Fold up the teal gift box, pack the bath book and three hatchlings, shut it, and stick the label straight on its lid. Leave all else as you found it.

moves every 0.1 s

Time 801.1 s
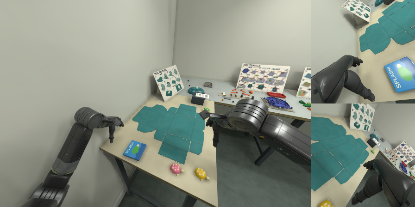C534 R564597331500600500518500598096t515488623i521606624m504606625r487607622l472604602e620578264 L444615349500600500482500402096t515512623i521394624m504394625r487393622l472396602e407618276 E511528

R500499499 L500499499
R500495499e502491498 L500495499e497495500
R500487498e504476496 L500487499e493484498
R500479498501500500500e504464493 L500479499501500500500e490474497
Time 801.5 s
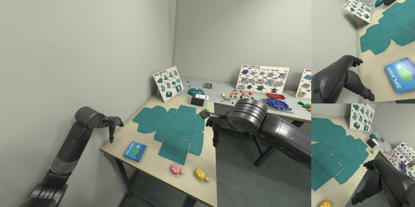C533 R565597332500600500518500598096t515488623i521606624m504606625r487607622l472604602e621576264 L445615350500600500482500402096t515512623i521394624m504394625r487393622l472396602e406618277 E511528

R500479498e503464493 L500479498e490471496
R500485499e502472495 L500485498e491476496
Re501484497 Le492484498
hold
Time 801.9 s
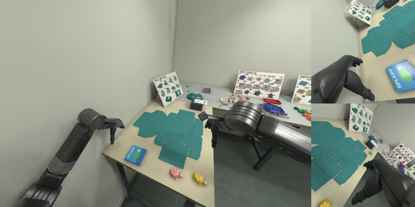C532 R565598335500600500518500598096t515488623i521606624m504606625r487607622l472604602e623571265 L445616353500600500482500402096t515512623i521394624m504394625r487393622l472396602e403615279 E511528

L500500500
R501498500500500500500 L500498500500500500500
R501498499 L500498499
hold
hold
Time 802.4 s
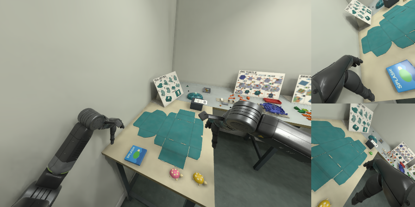C532 R565598335500600500518500598096t515488623i521606624m504606625r487607622l472604602e623571265 L445616353500600500482500402096t515512623i521394624m504394625r487393622l472396602e402614279 E511528

R499500498499501501500
R499503497498502503500
R499505496497502506500
R499508495496503508500
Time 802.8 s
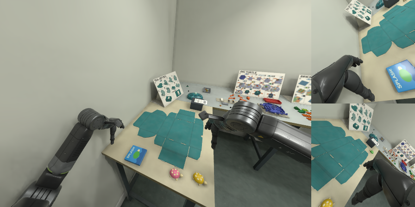C532 R565599334496600497520503598096t515488623i521606624m504606625r487607622l472604602e623572264 L445616353500600500482500402096t515512623i521394624m504394625r487393622l472396602e402614279 E511528

R498509493495505510500
R497512491493507513500e503505493
R496513490491508515500e505505491
R496514489490510518500e505505490
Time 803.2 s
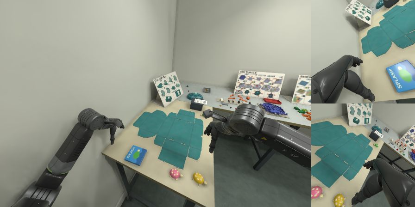C532 R563605331478597489527517595096t515488623i521606624m504606625r487607622l472604602e625574262 L445616353500600500482500402096t515512623i521394624m504394625r487393622l472396602e402614279 E511528

R495514488489512520500
R496513488487514521500
R495512487485516523500
R495510487484518525500
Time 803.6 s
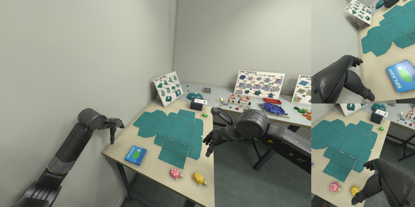C532 R560610326448583479535543583096t515488623i521606624m504606625r487607622l472604602e627578256 L445616353500600500482500402096t515512623i521394624m504394625r487393622l472396602e402614279 E511528

R496508487482521527500
R498506489481523528500e508508479
R500503491479525529500e508506478
R503499493477528530500
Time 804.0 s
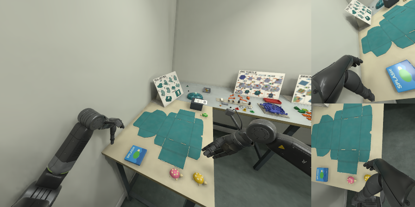C532 R557611322414549484534577554096t515488623i521606624m504606625r487607622l472604602e630582248 L445616353500600500482500402096t515512623i521394624m504394625r487393622l472396602e402614279 E511528

R507496496475529531500
R513494500474531532500 L500499499
R519493504472533532500
R526493507470534533500
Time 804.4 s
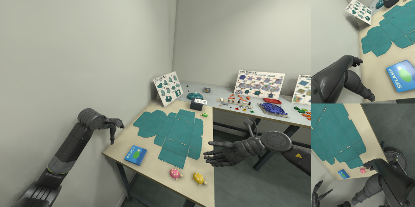C532 R561608323401506516508599510096t515488623i521606624m504606625r487607622l472604602e633584238 L445616353500600500482500402096t515512623i521394624m504394625r487393622l472396602e402614279 E511528

R534493509469535534500
R542493511469536535500
R547493513469536536500
R548487521474536537500
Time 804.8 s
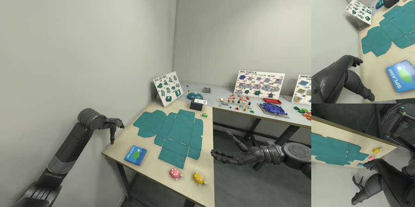C532 R579604330428481566455586475096t515488623i521606624m504606625r487607622l472604602e635583227 L445616353500600500482500402096t515512623i521394624m504394625r487393622l472396602e402614279 E511528

R540472536484534537500e501499494
R530456551495532535500e498502510
R522449558501531532500e496503521
R521452556500530530500e495502526
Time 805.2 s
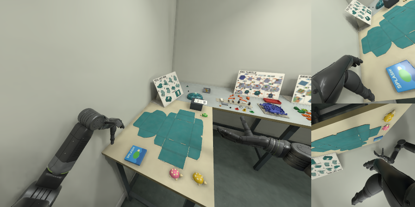C532 R595589350479467592412548497096t515488623i521606624m504606625r487607622l472604602e635583229 L445616353500600500482500402096t515512623i521394624m504394625r487393622l472396602e402614279 E511528

R522461550496528529500e495500528
R522471544491526528500e495497528
R518481538487524527500e494495529
R512490532484522526500e493493529
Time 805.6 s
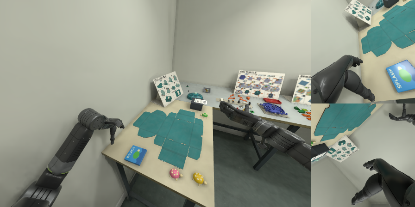C532 R607578369527481594405512529096t515488623i521606624m504606625r487607622l472604602e633582240 L445616353500600500482500402096t515512623i521394624m504394625r487393622l472396602e402614279 E511528

R504498526481519524500e493490529
R496506519477516522500e492488529
R492510512475514520500e492485527
R496513504473512519500e493482523
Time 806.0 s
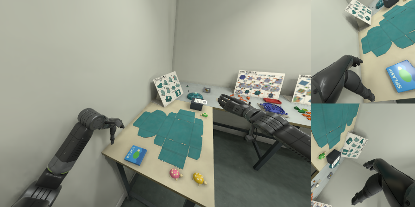C532 R608582377550523584415495552096t515488623i521606624m504606625r487607622l472604602e630577251 L445616353500600500482500402096t515512623i521394624m504394625r487393622l472396602e402614279 E511528

R506514497472512518500
R513511490473511517500
R512508485474509517500
R507505480475506517500
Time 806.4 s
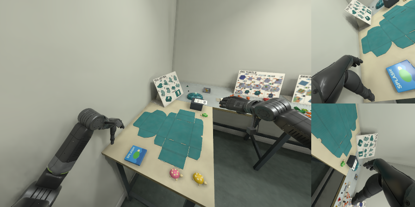C532 R612589373550563559425498566096t515488623i521606624m504606625r487607622l472604602e628570257 L445616353500600500482500402096t515512623i521394624m504394625r487393622l472396602e402614279 E511528

R500501478476503517500e498482507
R494496476477501517500e498480506
R489490475479499517500e498480505
R485486473481496517500e498484505
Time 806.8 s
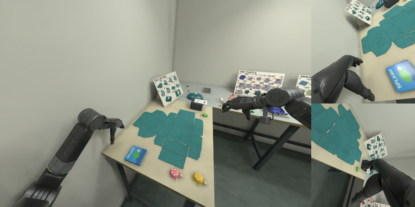C532 R610590363533589533426503568096t515488623i521606624m504606625r487607622l472604602e627563259 L445616353500600500482500402096t515512623i521394624m504394625r487393622l472396602e402614279 E511528

R483483473482494517500e497486506
R480489479484491516500
R480506493488491514500
R483525506494492510500e487521519
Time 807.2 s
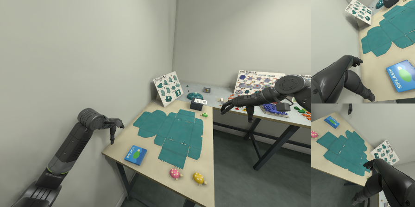C532 R602587355510599514419500558096t515488623i521606624m504606625r487607622l472604602e625560263 L445616353500600500482500402096t515512623i521394624m504394625r487393622l472396602e402614279 E511528

R487534511497494507500e486529518
R489534510498496506500e487528514
R490532506498497505500e489524510
R491531504498498505500e490521507
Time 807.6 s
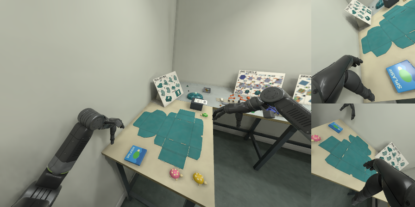C532 R596601358499599510415494553096t515488623i521606624m504606625r487607622l472604602e620571268 L445616353500600500482500402096t515512623i521394624m504394625r487393622l472396602e402614279 E511528

R491529503498498505500e489521507
R493525502499498504500e491518504
R493523500499498504500e492517504
R495518500499499503500e494512501
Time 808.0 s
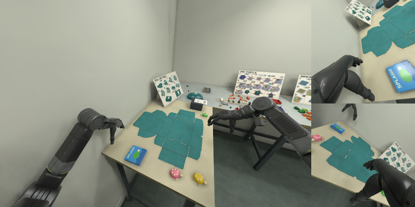C532 R593612359493599508414490550096t515488623i521606624m504606625r487607622l472604602e616578271 L445616353500600500482500402096t515512623i521394624m504394625r487393622l472396602e402614279 E511528

R495514499499500503500e494512503
R497509499499500502500e496508501
R498506498
R499502499
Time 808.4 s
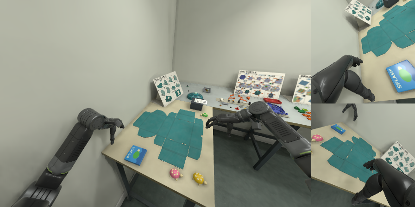C532 R591617359490599506414488550096t515488623i521606624m504606625r487607622l472604602e615582271 L445616353500600500482500402096t515512623i521394624m504394625r487393622l472396602e402614279 E511528

hold
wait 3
R500498498
R500497498
hold
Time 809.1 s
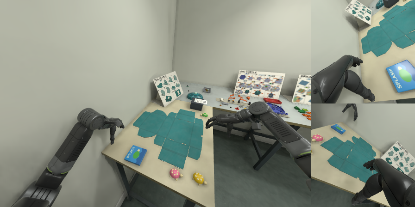C532 R591617359490599506414488550096t515488623i521606624m504606625r487607622l472604602e615582271 L445616353500600500482500402096t515512623i521394624m504394625r487393622l472396602e402614279 E511528

hold
hold
B500499501
B498496506
B496490514
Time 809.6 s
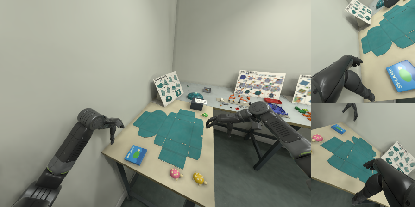C532 R592617359490599506414488550096t515488623i521606624m504606625r487607622l472604602e615582271 L445616353500600500482500402096t515512623i521394624m504394625r487393622l472396602e403614278 E511528

R500499498 B493483524
B491477533
B488471542
B487465550
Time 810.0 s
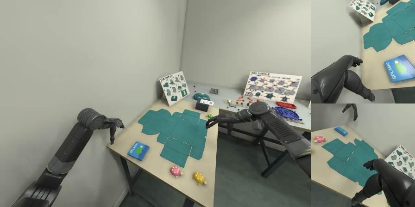C532 R592617359490599506414488550096t515488623i521606624m504606625r487607622l472604602e616582270 L445616352500600500482500402096t515512623i521394624m504394625r487393622l472396602e403614278 E511528

B485459558
B484454565
B483451570
B482447575
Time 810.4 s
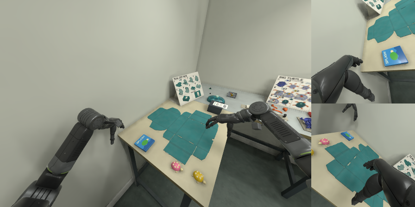C532 R592617359490599506414488550096t515488623i521606624m504606625r487607622l472604602e615582271 L445616353500600500482500402096t515512623i521394624m504394625r487393622l472396602e403614279 E511528

B480444579
B480442581
R501499499 B480440584
B480440584
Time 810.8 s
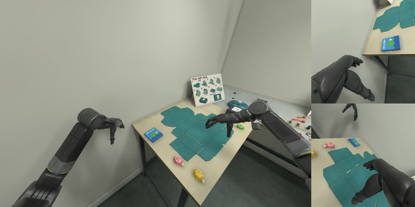C532 R591617359490599506414488550096t515488623i521606624m504606625r487607622l472604602e615582272 L445616353500600500482500402096t515512623i521394624m504394625r487393622l472396602e403614279 E511528

B480440585
B480442584
B481444580
B481446577
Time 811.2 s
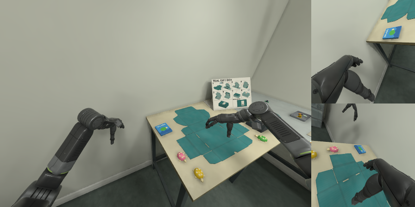C532 R591617359490599506414488550096t515488623i521606624m504606625r487607622l472604602e615582272 L445616353500600500482500402096t515512623i521394624m504394625r487393622l472396602e402614279 E511528

B482449572
B483452567
B484457561
B486463554
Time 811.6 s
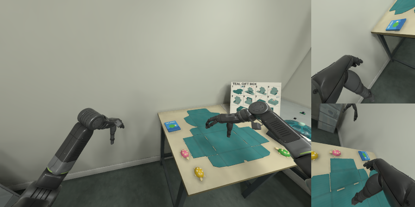C532 R591617359490599506414488550096t515488623i521606624m504606625r487607622l472604602e614582272 L445616353500600500482500402096t515512623i521394624m504394625r487393622l472396602e402614279 E511528

B488468547
B490473538
B492480529
B495487519
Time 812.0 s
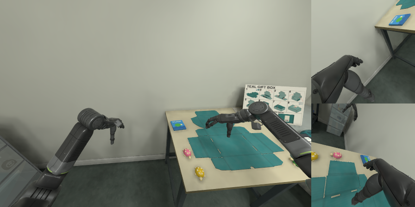C532 R591617359490599506414488550096t515488623i521606624m504606625r487607622l472604602e614582272 L445616353500600500482500402096t515512623i521394624m504394625r487393622l472396602e401614279 E511528

B497493510
B499496503
B500493502
B500485504
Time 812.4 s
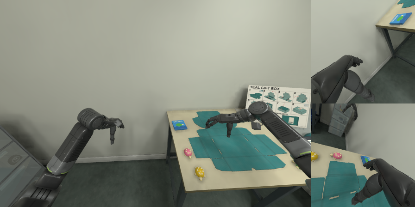C532 R592617359490599506414488550096t515488623i521606624m504606625r487607622l472604602e616582271 L445616353500600500482500402096t515512623i521394624m504394625r487393622l472396602e403614279 E511528

B501477506
B501470508
B501463510
B501456512
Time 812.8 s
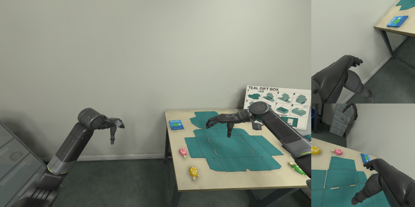C532 R592617359490599506414488550096t515488623i521606624m504606625r487607622l472604602e615582271 L446616353500600500482500402096t515512623i521394624m504394625r487393622l472396602e403614279 E511528

B502450514
B502445515
B502441516
B502437517
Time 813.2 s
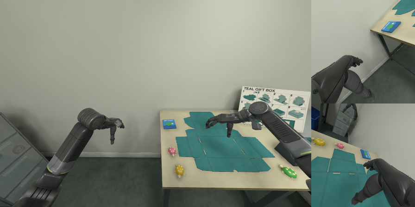C532 R591617359490599506414488550096t515488623i521606624m504606625r487607622l472604602e615582271 L445616353500600500482500402096t515512623i521394624m504394625r487393622l472396602e402614279 E511528

B502433519
B503431520
B503430520
B503429519
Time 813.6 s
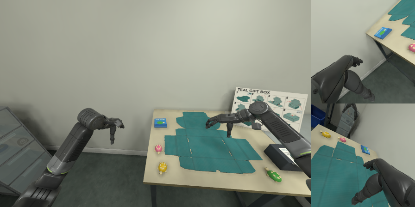C532 R591617359490599506414488550096t515488623i521606624m504606625r487607622l472604602e615582271 L445616353500600500482500402096t515512623i521394624m504394625r487393622l472396602e402614279 E511528

B502429519
B503431519
B503433519
B502435518
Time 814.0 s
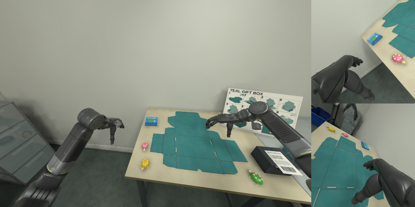C532 R591617359490599506414488550096t515488623i521606624m504606625r487607622l472604602e615582271 L445616353500600500482500402096t515512623i521394624m504394625r487393622l472396602e402614279 E511528

B502438517
B502443516
B502449515
B501454513
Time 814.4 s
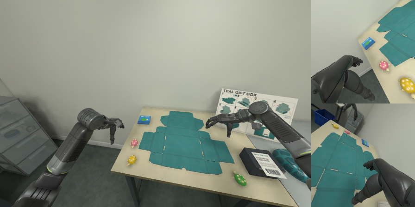C532 R591617359489599506414488550096t515488623i521606624m504606625r487607622l472604602e614582271 L445616353500600500482500402096t515512623i521394624m504394625r487393622l472396602e401614279 E511528

B501460511
B501467509
B501474507
B501482505
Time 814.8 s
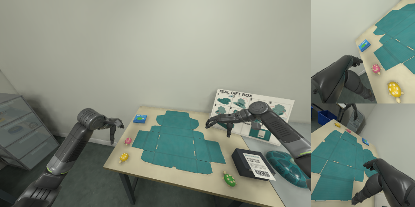C532 R591617359489599506414488550096t515488623i521606624m504606625r487607622l472604602e614582271 L445616353500600500482500402096t515512623i521394624m504394625r487393622l472396602e401614279 E511528

B500490503
hold
hold
hold
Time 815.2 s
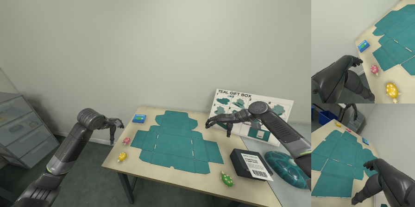C532 R591617359490599506414488550096t515488623i521606624m504606625r487607622l472604602e615582271 L445616353500600500482500402096t515512623i521394624m504394625r487393622l472396602e402614279 E511528

hold
hold
E497505
E488526
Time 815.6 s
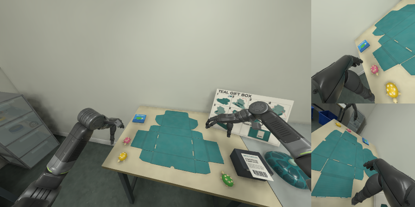C532 R591617359490599506414488550096t515488623i521606624m504606625r487607622l472604602e615582271 L445616353500600500482500402096t515512623i521394624m504394625r487393622l472396602e402614279 E511528

E475555
E464580
E461585
E469569
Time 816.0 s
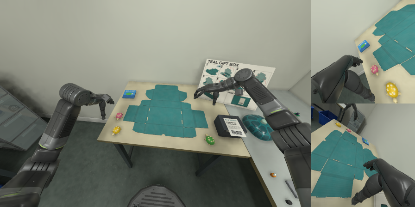C548 R575611371489599505409488540096t515488623i521606624m504606625r487607622l472604602e609575286 L430610347500600500494500400096t515512623i521394624m504394625r487393622l472396602e396608269 E504544

hold
hold
hold
hold
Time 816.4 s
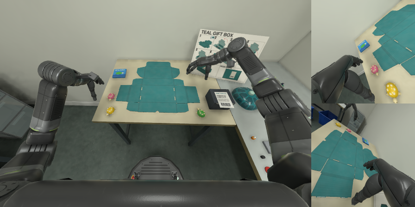C556 R566608377489599504407488534096t515488623i521606624m504606625r487607622l472604602e605572294 L423607344500600500500500400096t515512623i521394624m504394625r487393622l472396602e394605264 E500552

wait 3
Lm500501500
Li498500500m500515500r500508501l500501501
Li496500500m500547485r500538496l502520507
Li495500500m501554465r502562471l505552498
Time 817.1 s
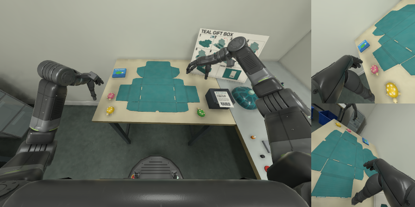C556 R566608377489599504407488534096t515488623i521606624m504606625r487607622l472604602e605572295 L423607344500600500500500400091t515512623i519395624m504417623r487409622l472402605e394605264 E500552

Lm502539454r503551451l507561471
Li498500500m502516466r503523453l505538452
Lm501504484l502511465
Ll500499484
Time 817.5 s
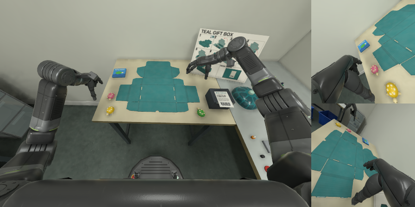C556 R566608377489599504407488534096t515488623i521606624m504606625r487607622l472604602e605572295 L423607344500600500500500400072t515512623i515395624m506456575r490460569l479462565e394605264 E500552

Lr500500498
Rm500499500 Lr500500499
Ri498500500m500485500r500492501l500498501 Ll500500499
Ri496500500m500453485r500462496l502480507
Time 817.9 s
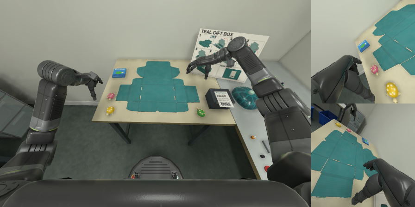C556 R566608377489599504407488534096t515488623i521606624m504602625r488605622l472604603e605572295 L423607344500600500500500400072t515512623i515394624m506456575r490460566l479461560e394605264 E500552

Ri495500500m501446465r502438471l505449498
Rm502461454r502449450l507439471
Ri498500500m502484466r503477453l505462452
Rl502488465
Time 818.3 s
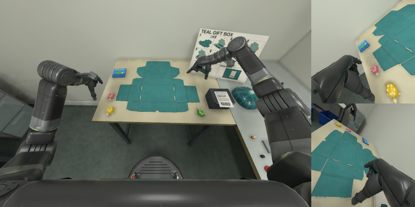C556 R566608377489599504407488534072t515488623i516604624m506545579r490540575l479538576e605572295 L423607344500600500500500400072t515512623i515394624m506456575r490460566l478461560e394605264 E500552

Rl500501484
Rr500500498
R502500497t500505501i500495501r500500499l500501497 L502500502500504500500t500495501i500505501
R505504495t500511502i500489502 L505501509501512499500t500489502i500510502
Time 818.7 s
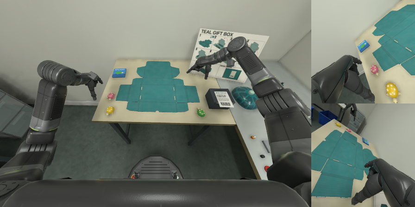C556 R566608377489599504407488534069t515489623i515604624m506543575r490540567l478539560e605572294 L423607345500600500498500400070t515511623i515396624m506456575r490460566l478461560e394605264 E500552

R507507493500501500500t500512501i500488501 L508501514502517499500t500488501i500512501
R508508492t500511499i500487494 L509502516502519499500t500489499i500513494
R507509493t500510493i500489489 L510502516502520499500t500490493i500511490
R505510494t500511487i501489483 L509502516502520498500t500489487i501511484
